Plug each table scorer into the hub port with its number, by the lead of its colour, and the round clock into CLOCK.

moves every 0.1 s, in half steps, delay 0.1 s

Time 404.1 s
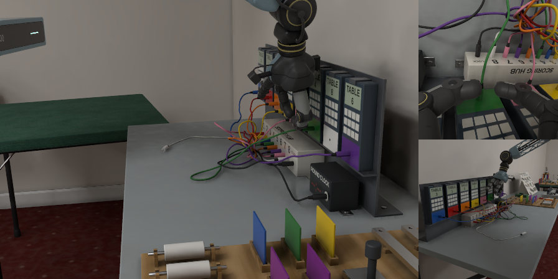C516 R544570532508594533475469592016t500479658i530624657m500518660r470624657e441453474

hold
R478496497500504502500
R452494494498512502500e470464479
R415490496496522501500
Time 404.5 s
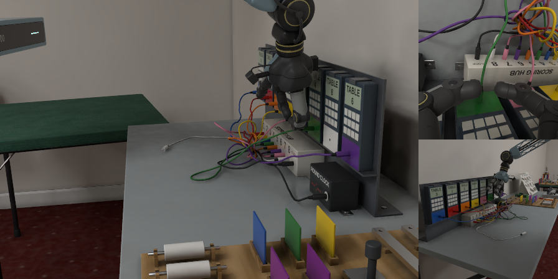C516 R542570532508594533477469592016t500479658i530624657m500518660r470624657e440453474

R391490503496532501500
R395494525495540503500
R413498545495546505500
R429502556495548505500
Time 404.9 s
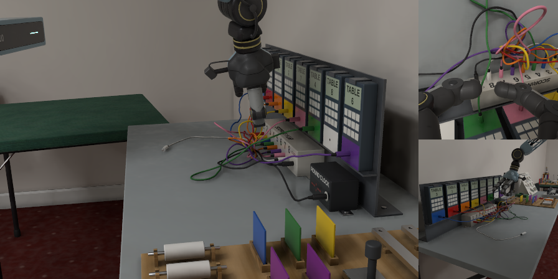C516 R521568534515595527501473596016t500479658i530624657m500518660r470625657e431434472

R441504557495546505500
R449502555497542505500
R458504552497540505500e524436609
R460504553497540505500e522448607
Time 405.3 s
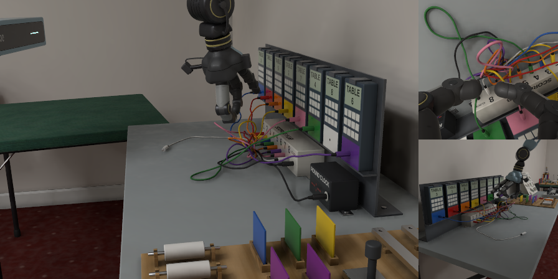C516 R510569545519596519533476591016t500479658i530624657m500518660r470625657e434413494

R458504554496540507500e519456604
R457504556496540507500e516462606
R457504556496542507500e514468605
R457506556497542505500e511472603
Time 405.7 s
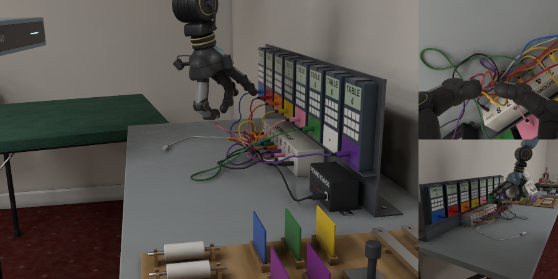C516 R501570556519598511559480578016t500479658i530624657m500518660r470625657e438403516

R457508558497542505500e512482597
R458512561499542506500e512490588
R456514562498544508500e512496578
R456518564500544508500e513504574
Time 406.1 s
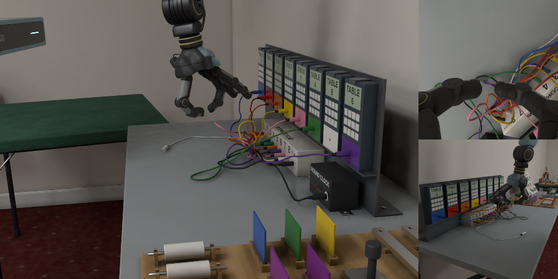C516 R492572568517598504581483557016t500479658i530624657m500518660r470625657e440398536

R457524567501544506500e513506584
R459528569501544506500e513512593
R460532573501542506500
R459538577503544507500
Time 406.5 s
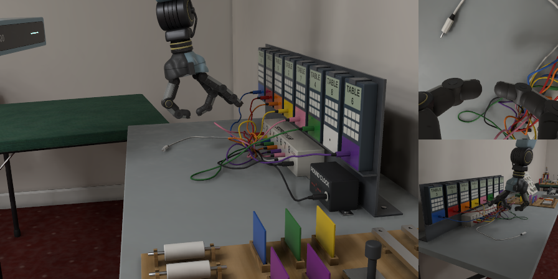C516 R483577582513599499595488528016t500479658i530624657m500518660r470625657e443400554

R459546579503544507500
R459554585503548507500
R456560593505550507500
R459554585505544505500
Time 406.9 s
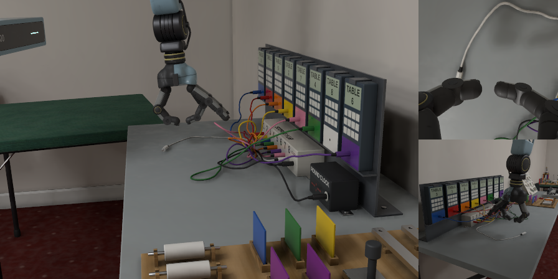C516 R475587599508600498600492494016t500479658i530624657m500518660r470625657e445406575

R470540565503534503500
R482522537502520502500
R491510514502508500500
hold
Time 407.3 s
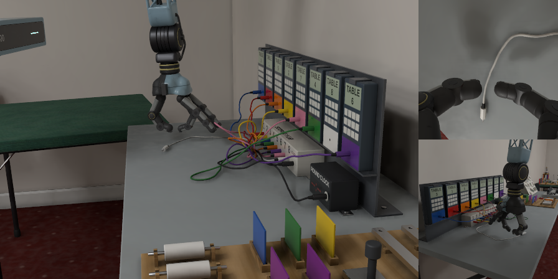C516 R469595611505600498596495473016t500479658i530624657m500518660r470625657e446413591

hold
hold
hold
R496502483
R488506463
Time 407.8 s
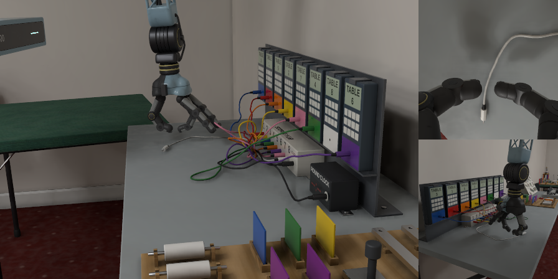C516 R469595611505600499596495473016t500479658i530624657m500518660r470625657e445413592

R480512439
R479518428
R481524443
R490526469t500501500m500498500
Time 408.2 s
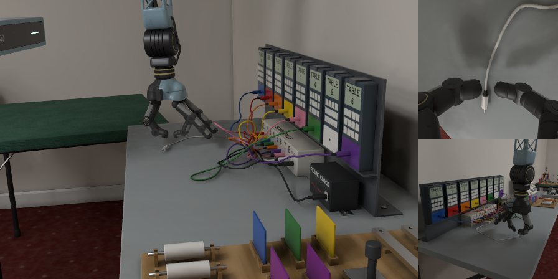C516 R465597600505600499596495473016t500479658i530624657m500518660r470625657e445414594

R496528489t500504500m500495500
R499526496
R500516498t500505500m500495500
Rt500504500m500495500
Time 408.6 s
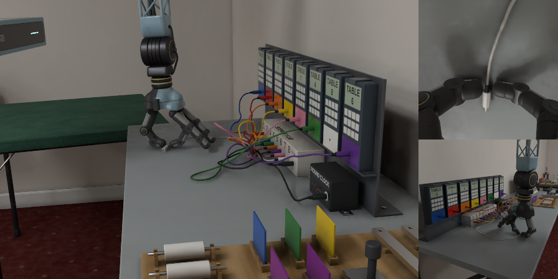C516 R464603596505600499596495473010t500482658i530624657m500515660r470625657e446419599

Rm500495500
Rt500503501m500495500
R500502500t500498501m500499500
R500498500t500506497i500497503m500488493r500498502
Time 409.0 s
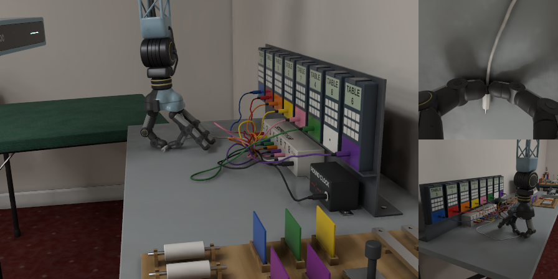C516 R464603596505600499596495473001t500485657i530624657m500510660r470625657e446419600

R500492500498500498500i500494505r500496504
R500484502499500496500t500504498i500493506m500493496r500495504
R497472503497500493500t500503499i500493505m500496498r500494505
R500464502498500491500i500494505m500495498r500493506e455474550
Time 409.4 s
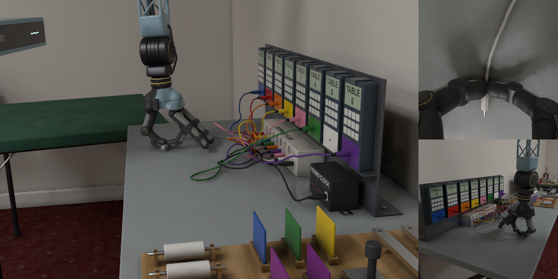C516 R464602596506600499596493473000t500486657i530620661m500508659r470621660e444418602

R499466504498500491500t500504498i500494505m500494497r500494505e449476557
R499472504496500491500i500494504m500493496r500492506
R502484502t500505498m500492496r500495504
Rt500506497i500497502m500491495r500495503
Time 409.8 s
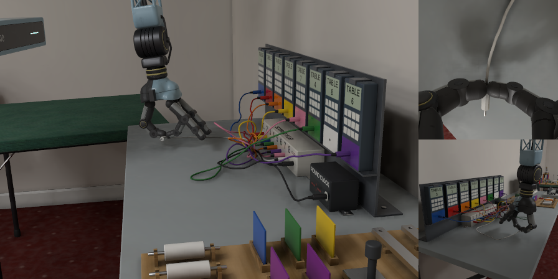C516 R464595597512599497595487473000t500486657i530613667m500508660r470614666e434413613

Ri500496503m500490495
Rt500507497i500494503m500489494
Rt500507496i500495503m500488493r500495503
Rt500508496i500496502r500493504
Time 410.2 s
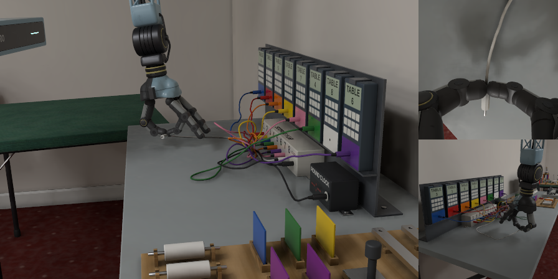C516 R464594597513599496595486473000t500486658i530607670m500507660r470609669e433413615

R501496496500498500500i500495503m500487492r500493504
R510486484500490500500t500509495i500494503m500486491r500494503
R520470463500480498500i500494503m500485491r500494503
R536450436501466496500t500510494i500495502m500484490r500495502
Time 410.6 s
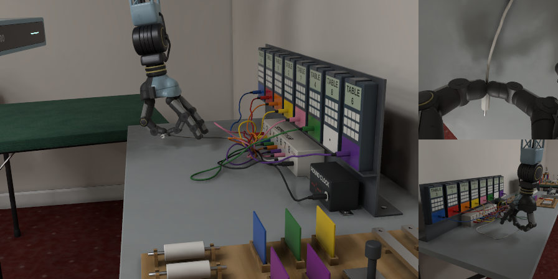C516 R465593596514599496596486476000t500487658i530601673m500507660r470601673e433412613

R548434418501454496500i500498501r500497501
R554432409499448496500t500511494i500501500m500483489r500501500e510442388
R554438407501450496500t500511493i500503499m500482488r500504499e508450387
R556448410501448496500t500512493i500504498r500505498e507468409
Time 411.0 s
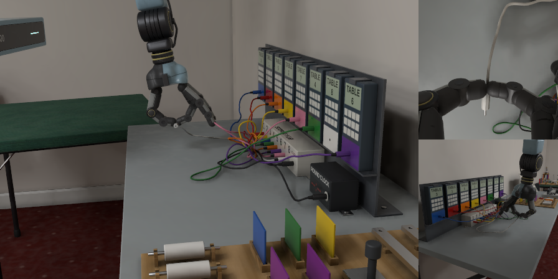C516 R474581580517599501598483506000t500487658i530598675m500507660r470597675e434401596

R563456407501446496500i500504498m500481487r500504498e509486440
R568468400501444494500t500513492i500504498m500480486r500503498e519502451
R573478395503442495500m500479486e531516439
R581488390503440495500e544528428
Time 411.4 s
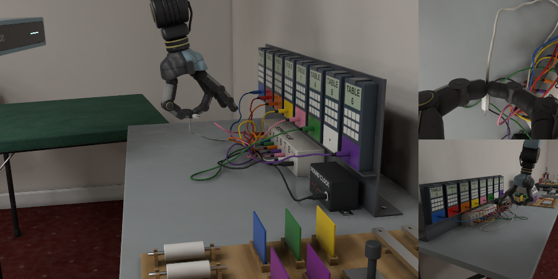C516 R487572561518598509588480543000t500487658i530602673m500508660r470603673e437397581

R583496389503438497500t500514491m500478485e549540425
R584502393503438497500
R584504393505438497500t500515490i500499500m500476483r500499500
R585502391505440495500
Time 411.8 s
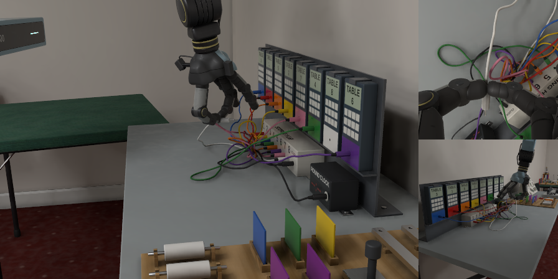C516 R504570539514597519560477577000t500487658i530603672m500507661r470603672e446405566

R583502389505440495500t500516490i500498501m500475482r500498501
R583502397505442497500
R583504407504444499500t500517489i500498501m500474481r500498501
R583508426504450499500i500498501m500473480r500498501e537584430
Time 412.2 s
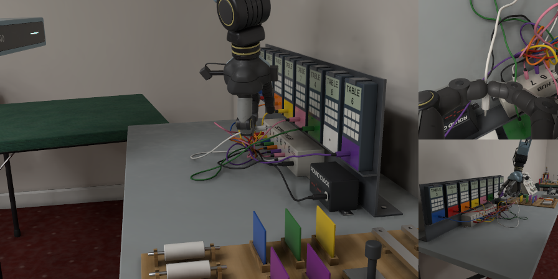C516 R521571517505596527521472594000t500487658i530602673m500508661r470602673e457420550

R584514452504460499500t500518488i500498501m500472479r500497501e534586444
R578518478502470498500e528578463
R566518500500480498500t500519487i500498501m500471478r500498501e522564482
R544514505501488496500i500497501m500470477r500498501e514542493
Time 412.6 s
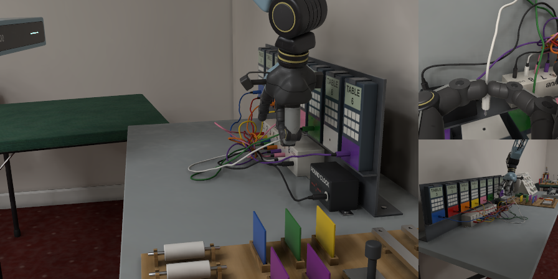C516 R537574506495595530491469595000t500487658i530600674m500508661r470599674e464438538

R520506504i500496501m500471478r500498502e507518497
Rt500516490i500495502m500475483r500495503
Rt500512492i500493503m500480487r500492503
Rt500510493i500496502m500483489r500495502
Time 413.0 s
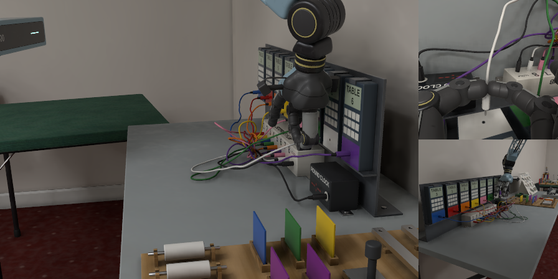C516 R543575506495595531486469594000t500488659i530595675m500508661r470596676e466444537

R506500501i500499501r500499500
R514500501r500502499
R520502502
R522502501i500501499r500502499
